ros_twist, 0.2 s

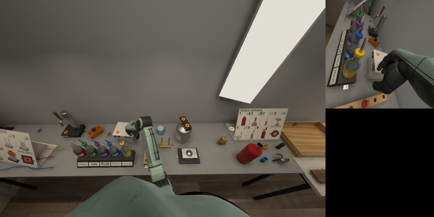R 202 549 217, 0 0 -100, -29 96 0, 40, tips 19 26 148, 27 86 150, 5 85 150, -16 86 146. Base. Head 51 46. Camera 81 63 982, 44 54 -72, 78 -63 0

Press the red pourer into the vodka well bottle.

twist: {linear: {x: 0.140, y: -0.089, z: -0.154}, angular: {x: 0.00, y: 0.01, z: -0.02}}
gripper: {position: 0.040}
thumb: {thumb_x: 0.000, thumb_y: 0.000, thumb_z: 0.000}
index: {index_x: 0.000, index_y: 0.000, index_z: 0.000}
middle: {middle_x: 0.000, middle_y: 0.000, middle_z: 0.000}
ring: {ring_x: 0.000, ring_y: 0.000, ring_z: 0.000}
cmd_vel: {linear: {x: 0.000, y: 0.000}, angular: {z: 0.00}}
head: {pan: 0.00, tilt: 0.00}
